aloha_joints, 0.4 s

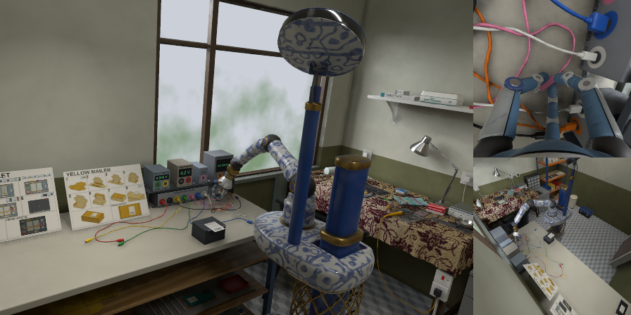R joints 18 65 16 68 8 35 2, 713 -27 29, 30 26 -92, 91 -38 19, 11, tips 0 -15 147, 10 6 145, -11 8 147. Torso joints 528. Base. Camera -876 1142 818, 75 -61 -26, -61 -79 9
[0.315, 1.129, 0.283, 1.180, 0.133, 0.603, 0.033, 0.08, 0.000, -0.015, 0.147, 0.010, 0.006, 0.145, -0.011, 0.008, 0.147, 0.528, 0.000, 0.000, 0.000]

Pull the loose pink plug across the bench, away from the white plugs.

[0.317, 1.023, 0.293, 1.328, 0.141, 0.556, 0.046, 0.06, 0.000, -0.014, 0.147, 0.011, 0.006, 0.145, -0.010, 0.006, 0.147, 0.528, 0.000, 0.000, 0.000]
